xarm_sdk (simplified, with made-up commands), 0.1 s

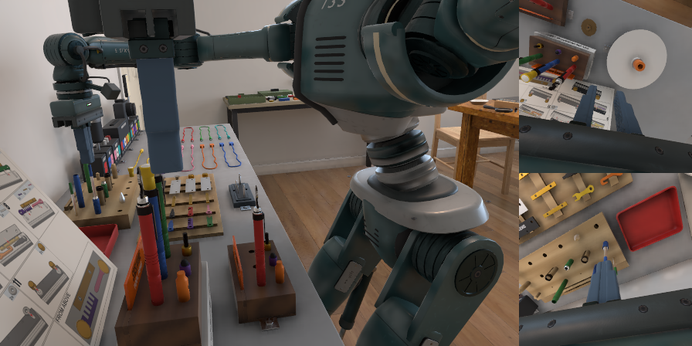R 547 -200 160, 0 -1 -100, 29 96 -1, 0. L 382 356 290, 1 -1 -100, 0 100 -1, 27. Base. Camera 378 633 354, -21 -93 -30, -97 24 -5
right.set_servo_cartesian([547.4, -199.9, 159.8, -179.3, 0.1, 162.9])
right.set_gripper_position(0)
left.set_servo_cartesian([382.4, 356.2, 290.4, -179.3, 0.7, -179.9])
left.set_gripper_position(206)
base.move(0.0, 0.0, 0.0)

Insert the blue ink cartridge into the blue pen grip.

right.set_servo_cartesian([547.5, -199.9, 156.8, -179.3, 0.0, 162.9])
right.set_gripper_position(2)
left.set_servo_cartesian([382.4, 356.0, 290.5, -179.3, 0.7, -179.9])
base.move(0.1, -0.1, 0.0)
